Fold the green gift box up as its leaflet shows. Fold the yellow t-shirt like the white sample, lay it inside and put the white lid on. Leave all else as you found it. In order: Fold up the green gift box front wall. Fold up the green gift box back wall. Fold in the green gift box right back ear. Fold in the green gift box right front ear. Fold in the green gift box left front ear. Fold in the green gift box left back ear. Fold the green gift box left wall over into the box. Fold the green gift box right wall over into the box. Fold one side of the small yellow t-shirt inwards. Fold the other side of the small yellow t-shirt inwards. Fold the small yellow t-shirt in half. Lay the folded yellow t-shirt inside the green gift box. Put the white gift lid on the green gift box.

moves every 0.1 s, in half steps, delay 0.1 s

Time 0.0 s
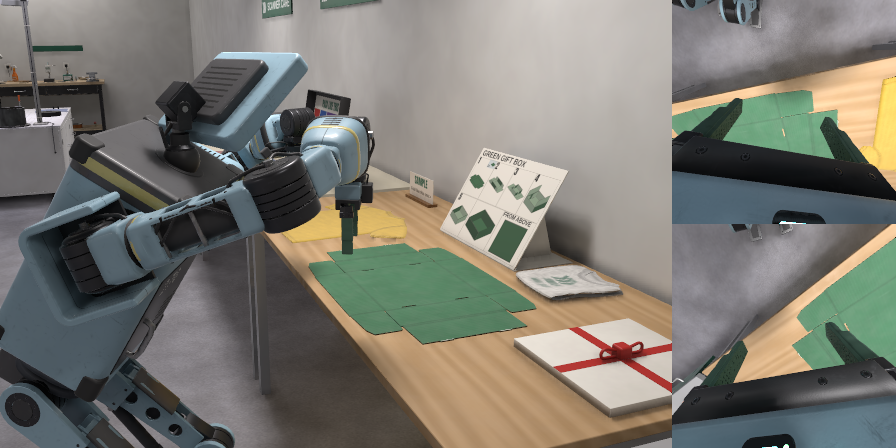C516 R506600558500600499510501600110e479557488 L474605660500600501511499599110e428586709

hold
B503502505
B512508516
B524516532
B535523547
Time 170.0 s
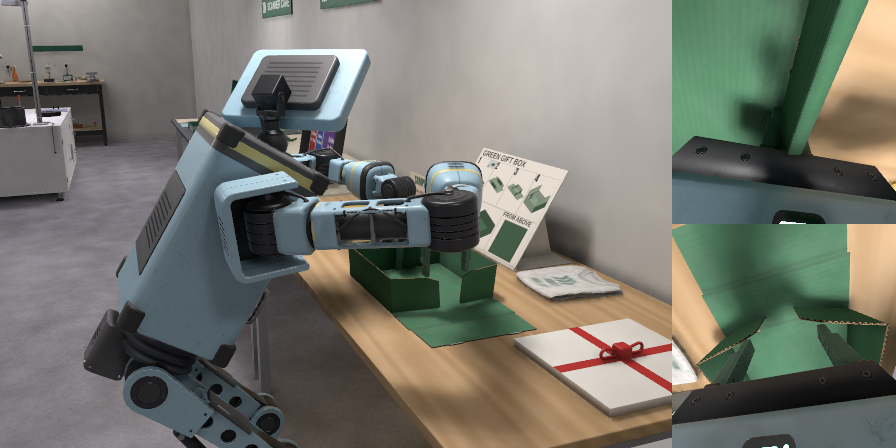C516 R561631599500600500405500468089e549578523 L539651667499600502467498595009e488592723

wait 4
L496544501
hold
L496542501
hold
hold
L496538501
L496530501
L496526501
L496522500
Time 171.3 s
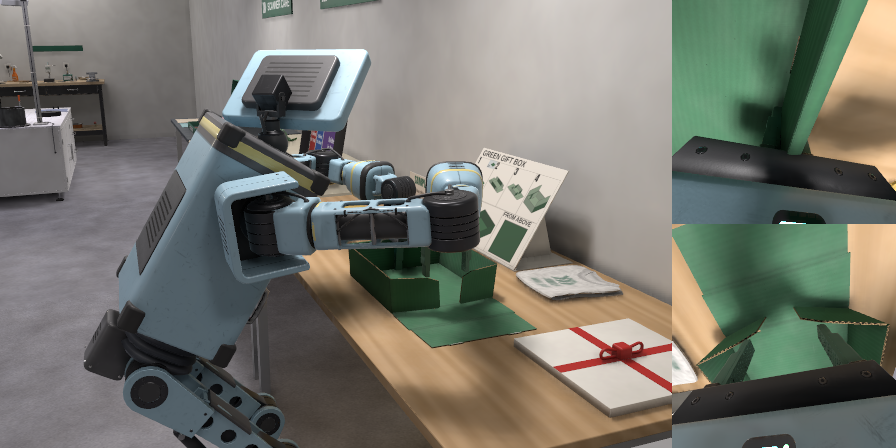C516 R561631599500600500405500468089e549578523 L539651667500600502467498595009e488592724

L496520500
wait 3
R502486495500504500471 L496518500
R505474490501510502500
R508478482501520502500
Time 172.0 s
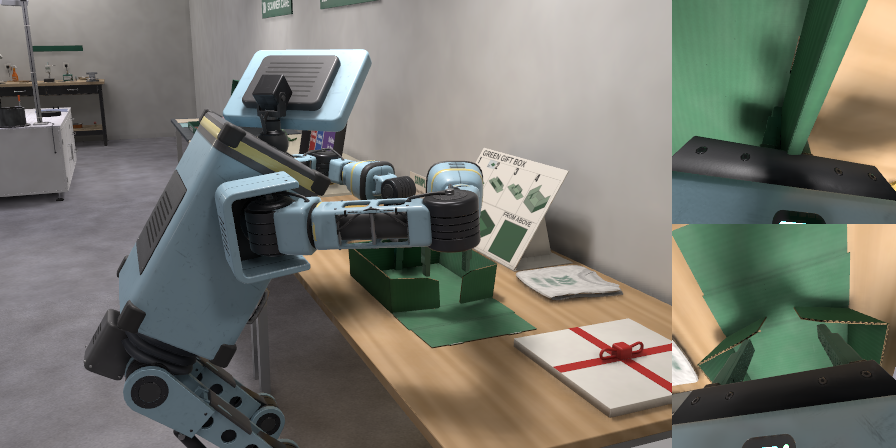C516 R561630599500600500405500469086e549577523 L539651667500600502467498595009e488592724

R512494476501528502500
R513502472501530502500
R513504472501530502500
R511504472500532500500
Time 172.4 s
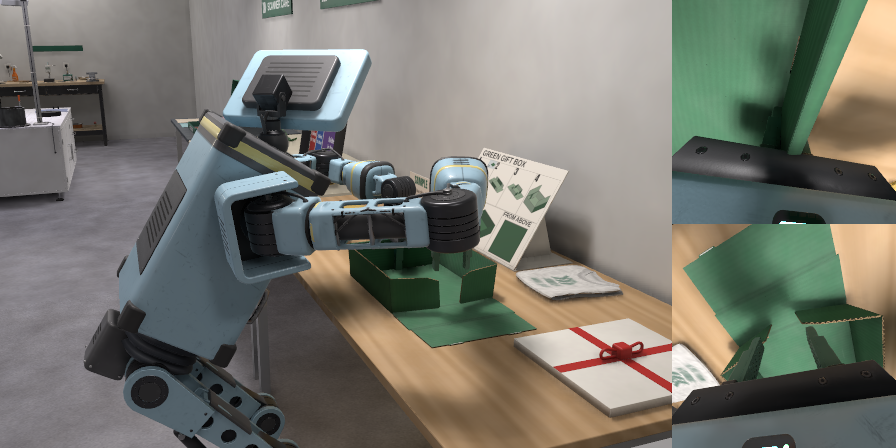C516 R563627594499600501401499487060e548577518 L539651667500600502467498595009e488592724

R511504472500532500500 L496520501
R513504472501530502500
R513504472503530501500e490496472
R513504472503532501500
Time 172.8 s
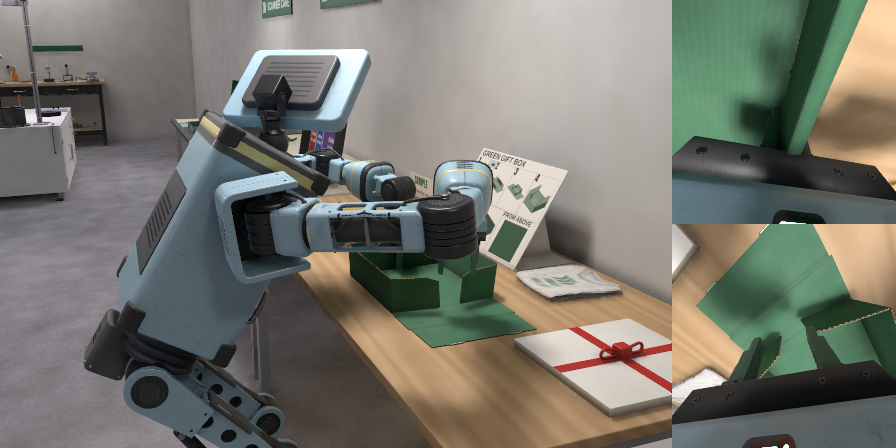C516 R565628588499600501401499511060e546578513 L539651667500600502467498595009e488592724

R513504472501532502500
R513504472501530502500 L496518500
R513506472501530502490
R512508474501532502500
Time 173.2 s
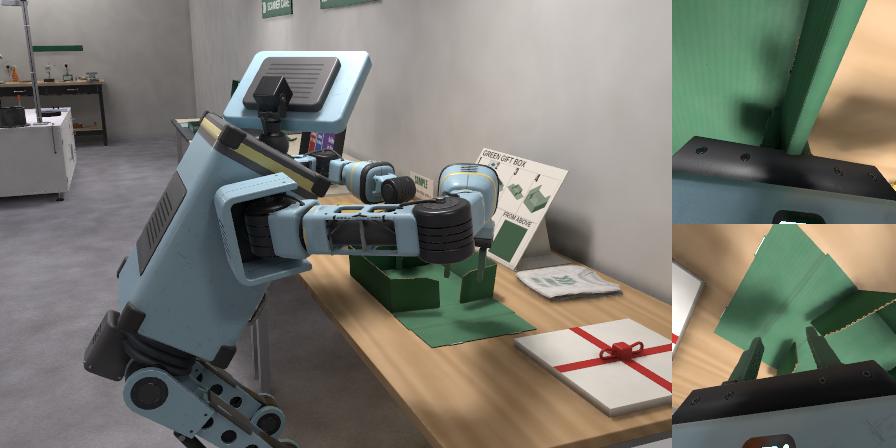C516 R568628581499600503406498535060e543578507 L539651667500600502468498595009e488592724

R511510477501532502500
R509512479501530502500
R509514479501530502500
R509514479501532502500
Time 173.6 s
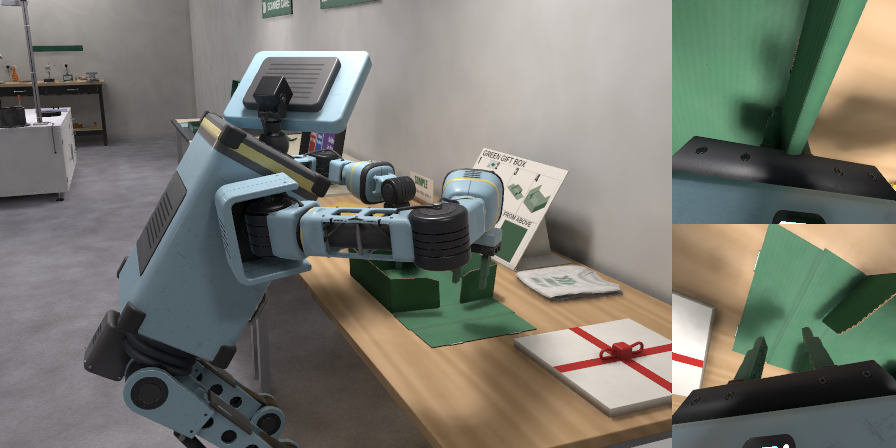C516 R570630576498600504417496556050e541579503 L539651667500600502468498595009e488592724

R508514480501532502500e489498483
R508514480501530502500
R509514479501530502500
R509516479501532504500
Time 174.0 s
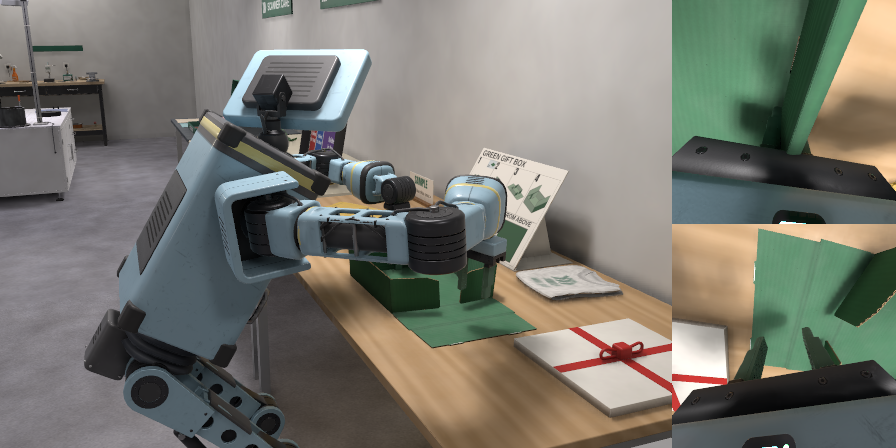C516 R571633572498600505433495574050e539580500 L539651667500600502468498595009e488592724

R509512479501532502500 L496520501
R509512479501530502500
R510516481501530502500
R509524484501528502500 L496518501
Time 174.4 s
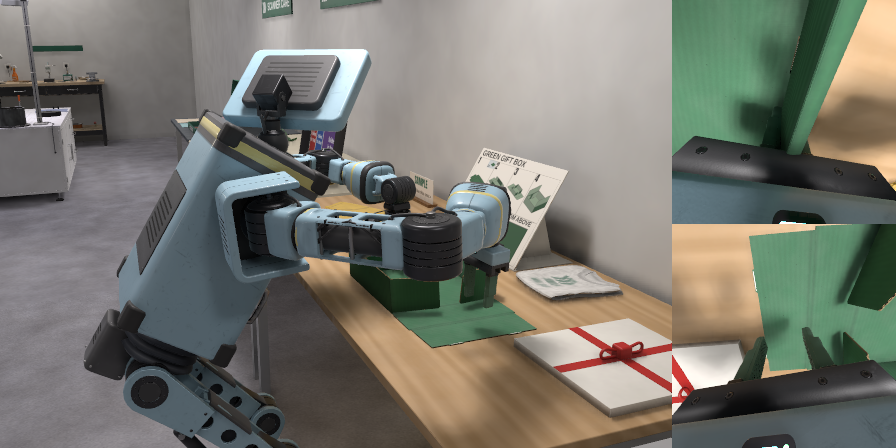C516 R573636567498600506453494588050e537581496 L539651667500600502468498595009e488592724

R508532486501522502500
R505546492501512502500
R503554497
R500548500
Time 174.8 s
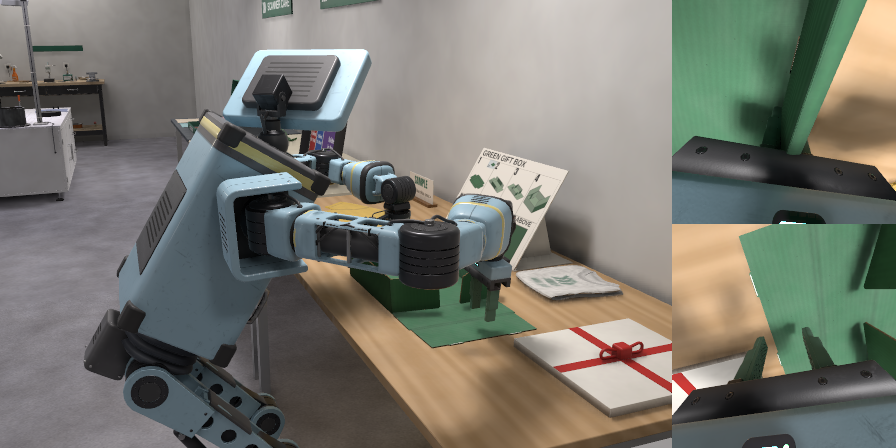C516 R575643564498600507468493594050e536584495 L539651667500600502468498595009e488592724

R501534502
R501518502
hold
R502502499
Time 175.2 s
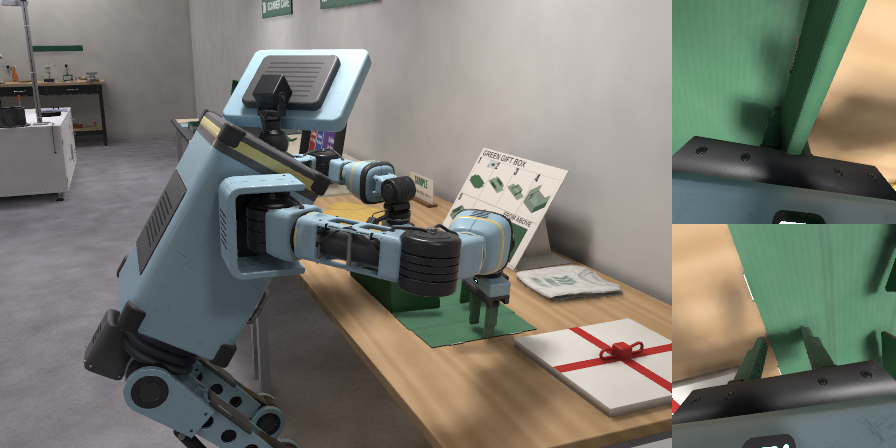C516 R574650564498600507468493594050e536587495 L539651667500600502468498595009e488592724

Re500490500
hold
hold
hold
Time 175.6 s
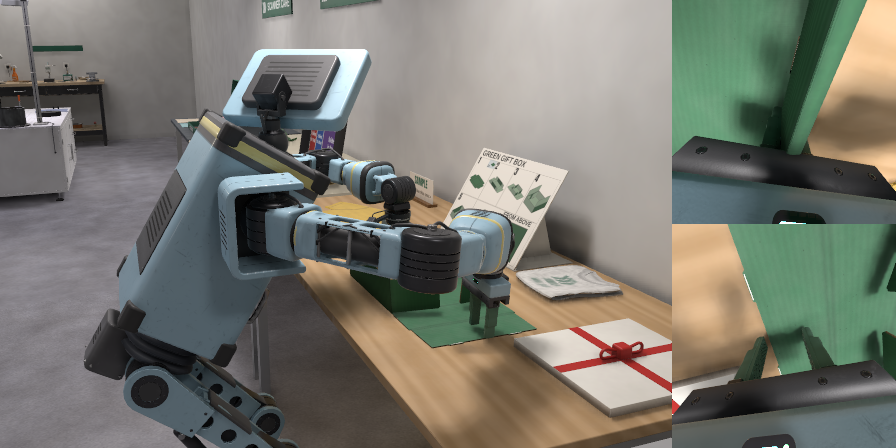C516 R574650564498600507468493594050e536586495 L539651667500600502468498595009e488592724

R500504500
R500506500
R502506499
R503506501
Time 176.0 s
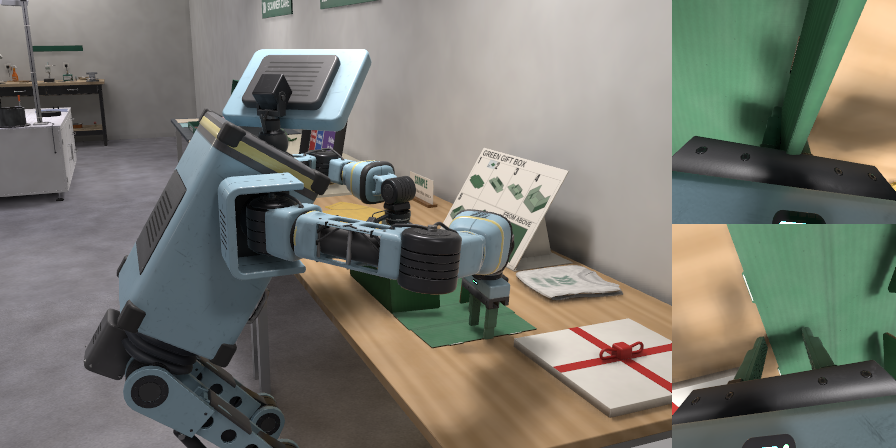C516 R574651564498600507468493594050e536586495 L539651667500600502468498595009e488592724

hold
R502504499
R502504499
R502504499
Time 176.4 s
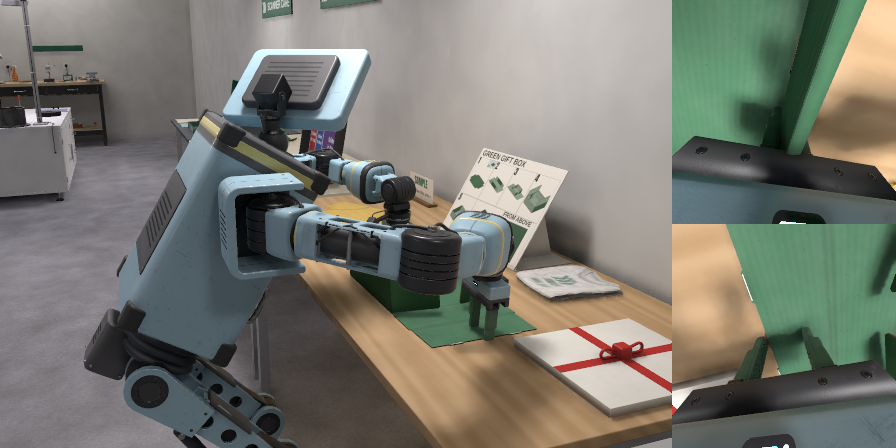C516 R574652564498600507468493594050e536587495 L539651667500600502468498595009e488592724

R500504500
R500506500
hold
R502502499
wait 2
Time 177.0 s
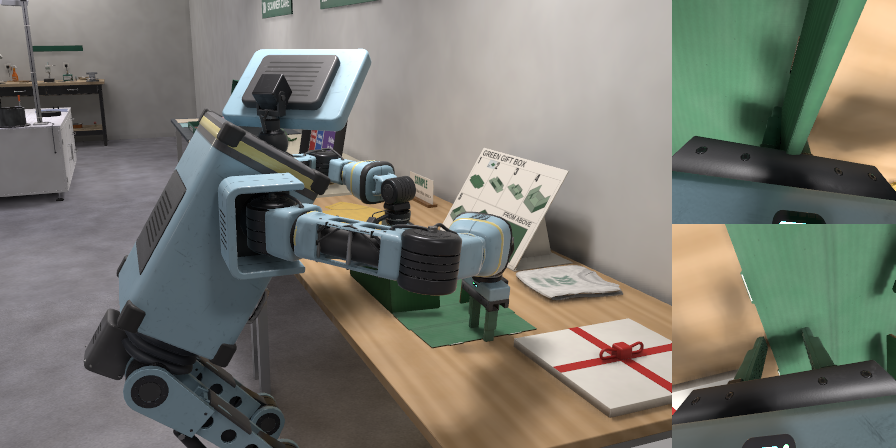C516 R574652564498600507468493594050e536587495 L539651667500600502468498595009e488592724

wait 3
R501502504
R500502506
R499502509500500500500
R497500510
R497500510
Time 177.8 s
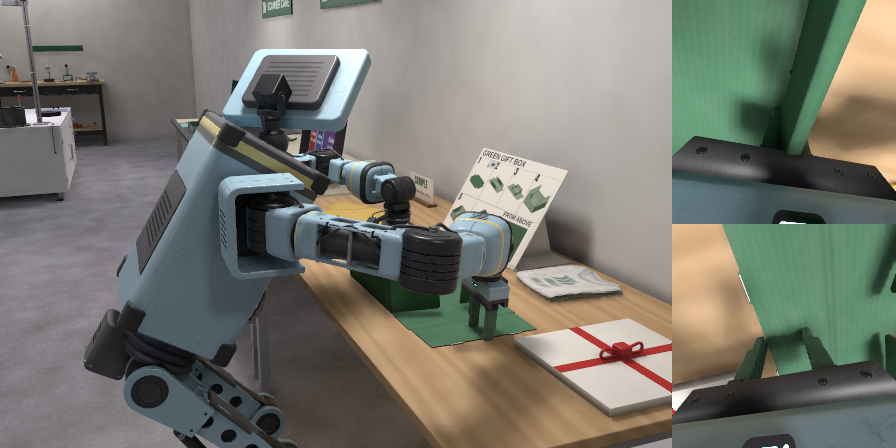C516 R574652565498600507468493594050e537587496 L539651667500600502468498595009e488592724

R498500511
hold
R497500510
hold
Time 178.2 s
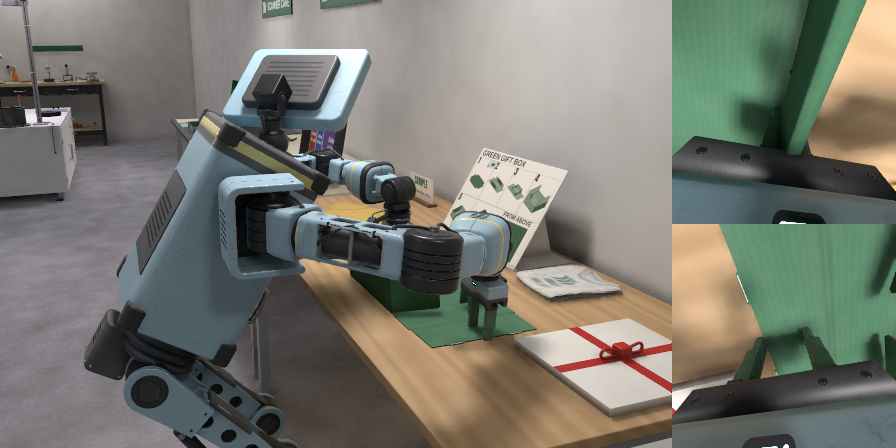C516 R574652565498600506468494595051e537587496 L539651667500600502468498595009e488592724

hold
R497498510
R497494510
R497490510
R496486512
R496484512
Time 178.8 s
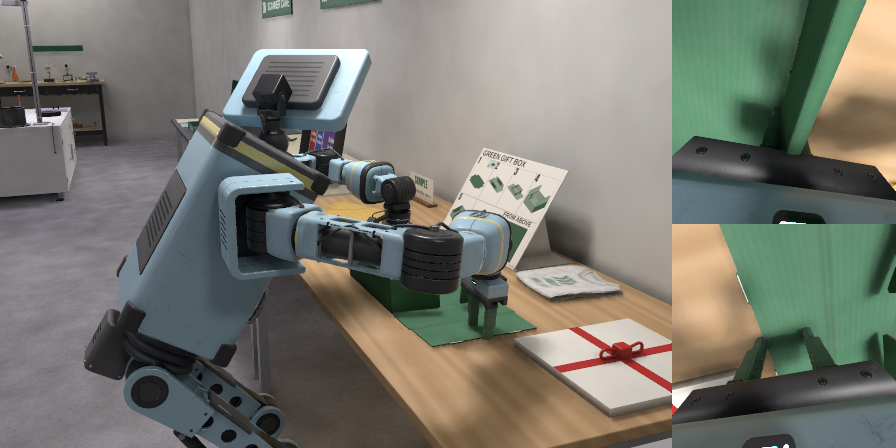C516 R574651565498600506468494595051e537586496 L539651667500600502468498595009e488592724

R496482512
R497482514
R495484515
R497490514
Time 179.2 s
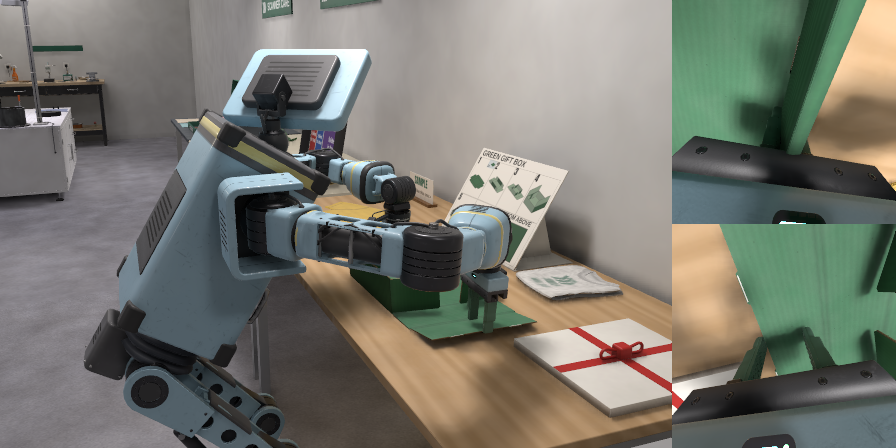C516 R574648566498600505468494595051e537585496 L539651667500600502468498595009e488592724

R496496512
hold
hold
R497494514
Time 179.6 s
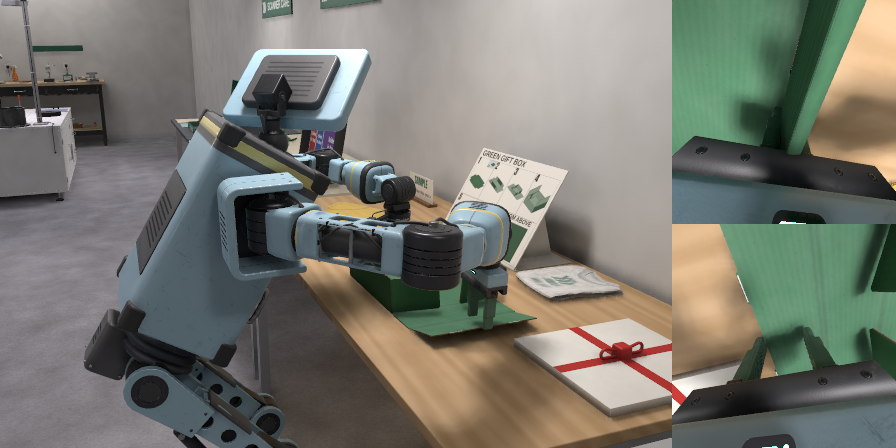C516 R574646566498600505468495595051e537585497 L539651667500600502468498595009e488592724

R495484517
R494480519
R492482520
R492484520
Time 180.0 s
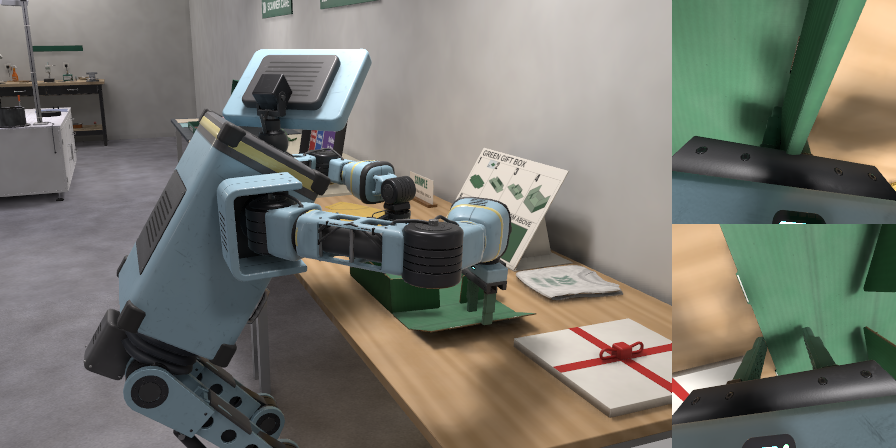C516 R573644567498600505468495595051e537584497 L539651667500600502468498595009e488592724

R493484522
R493484522
R493486522
R494494517
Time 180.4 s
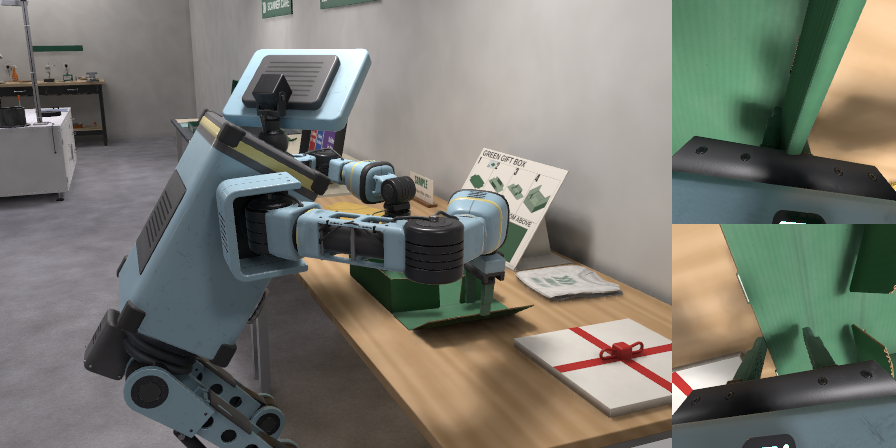C516 R573639569498600505468495595051e539582499 L539651667500600501468498595009e488592724

hold
hold
R495496517
R492490524
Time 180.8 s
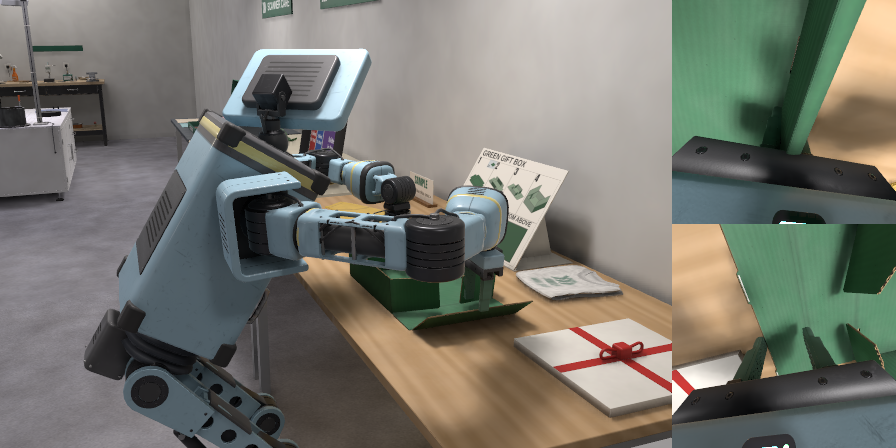C516 R572638570499600505468495595051e539582499 L539651667500600501468498595009e488592724

R491488527
R491490527
R491492527e506490511
R491494527
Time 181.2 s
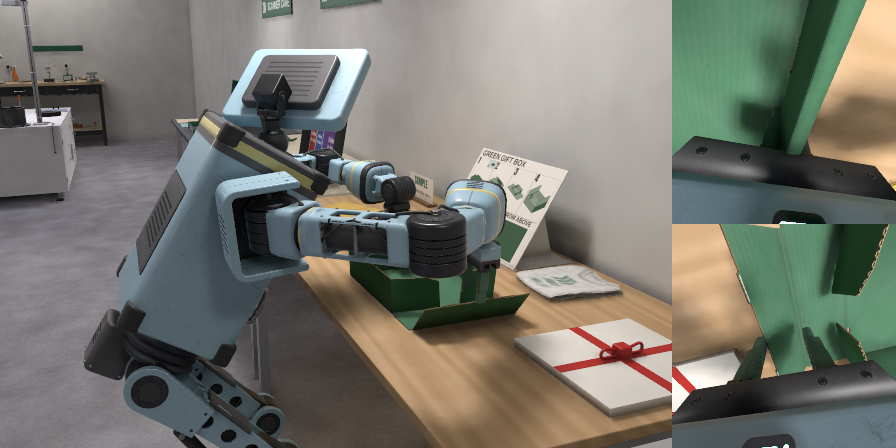C516 R571634574499600505468495595051e540580502 L539651667500600501468498595009e488592724

R491494527
R491496527 L496520501
R491498527
R492500524
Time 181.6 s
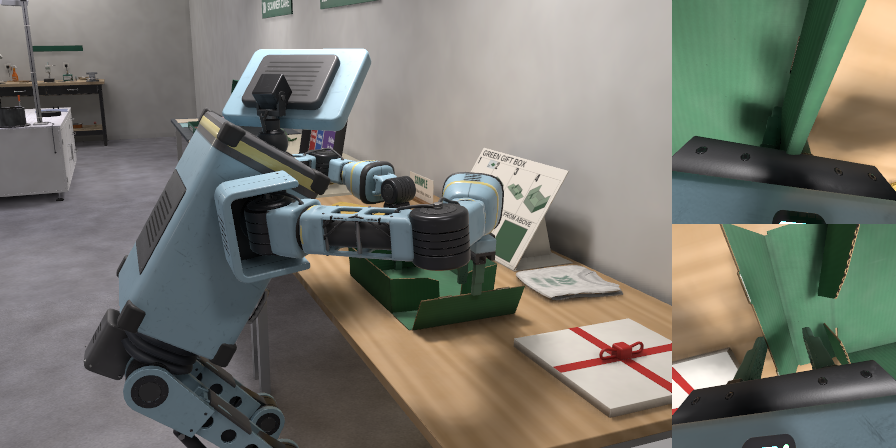C516 R569632579498600506468494595050e542579505 L539651667500600501468498595009e488592724

hold
hold
R500506504
hold
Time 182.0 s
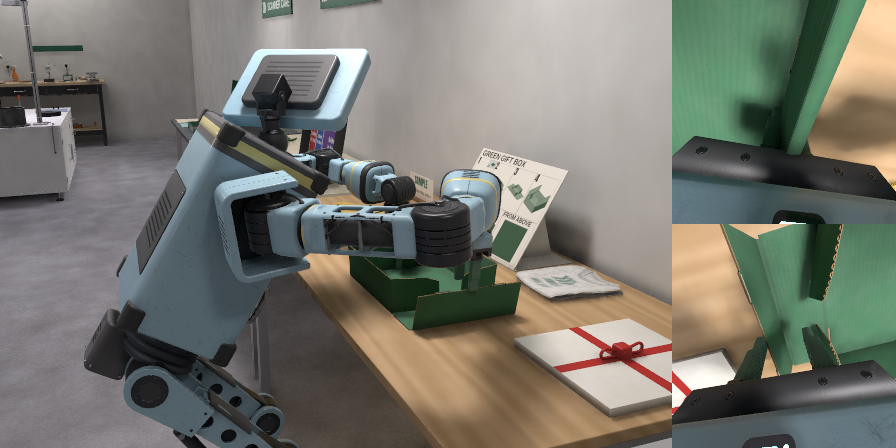C516 R569631581498600506468494595050e543579506 L539651667500600501468498595009e488592724

R501504502503500501540
R504494492501500502540
R509482479501500502540
R517482460500500500537 L496518501
